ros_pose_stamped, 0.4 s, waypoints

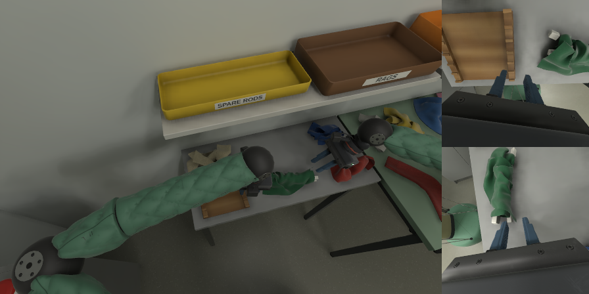R 685 -197 46, 0 58 -82, 100 0 0, 30. L 636 84 68, 0 0 -100, -23 -97 -1, 37. Base. Camera 417 211 748, 52 -9 -85, -21 -98 -3
right_pose: {position: {x: 0.6847, y: -0.1973, z: 0.0464}, orientation: {x: -0.674, y: -0.674, z: -0.214, w: 0.215}}
right_gripper: {position: 0.0304}
left_pose: {position: {x: 0.6363, y: 0.0843, z: 0.0678}, orientation: {x: -0.993, y: 0.117, z: 0.000, w: 0.003}}
left_gripper: {position: 0.0367}
base: {forward: 0.0000, left: 0.0000, turn_left: 0.000}

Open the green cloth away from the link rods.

right_pose: {position: {x: 0.6842, y: -0.1964, z: 0.0454}, orientation: {x: -0.674, y: -0.675, z: -0.212, w: 0.213}}
right_gripper: {position: 0.0259}
left_pose: {position: {x: 0.6386, y: 0.0355, z: 0.0560}, orientation: {x: -0.993, y: 0.121, z: 0.001, w: 0.003}}
left_gripper: {position: 0.0322}
base: {forward: -0.0001, left: 0.0000, turn_left: 0.000}
